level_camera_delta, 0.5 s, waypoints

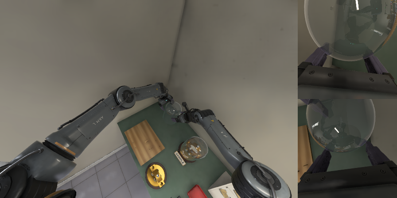R 232 735 360, -26 87 42, 85 0 52, 94. L 162 743 470, 36 93 -1, -81 31 -50, 94. Base. Camera 880, 0 81 59, 100 0 0

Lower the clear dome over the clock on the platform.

R497486504500500500500 L503487494499500500500 B500500500
